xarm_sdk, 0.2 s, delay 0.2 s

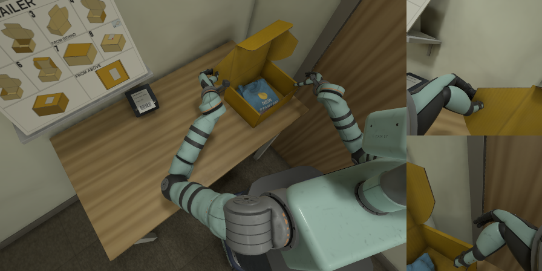R 537 -269 159, 64 32 -69, 45 -89 0, 75, tips 13 -3 105, 18 84 105, 3 84 106. L 595 131 255, 60 -73 -34, -77 -63 0, 0, tips 13 -32 104, 17 -44 105, 4 -44 106. Base. Camera 66 353 897, 40 -14 -91, -28 -96 3
right.set_servo_cartesian([536.9, -269.4, 158.9, 179.7, -46.1, 27.0])
right.set_gripper_position(792)
right.move_thumb(13.1, -3.5, 104.6)
right.move_index(17.5, 84.2, 105.3)
right.move_middle(3.4, 84.3, 105.5)
left.set_servo_cartesian([595.3, 131.0, 254.9, 179.5, -70.4, -50.1])
left.set_gripper_position(0)
left.move_thumb(13.4, -32.0, 104.1)
left.move_index(17.3, -43.9, 104.9)
left.move_middle(4.0, -44.3, 105.5)
base.move(0.0, 0.0, 0.0)

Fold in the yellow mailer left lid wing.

right.set_servo_cartesian([551.1, -264.5, 149.9, 180.4, -46.0, 24.1])
right.set_gripper_position(419)
right.move_thumb(12.5, 16.3, 104.8)
right.move_index(17.5, 65.8, 105.4)
right.move_middle(3.4, 65.5, 105.5)
left.set_servo_cartesian([595.4, 130.9, 255.0, 179.3, -70.4, -49.9])
left.set_gripper_position(1)
left.move_thumb(15.1, -39.0, 101.9)
left.move_index(17.3, -40.3, 103.6)
left.move_middle(4.0, -39.6, 103.2)
base.move(0.1, 0.0, 0.0)
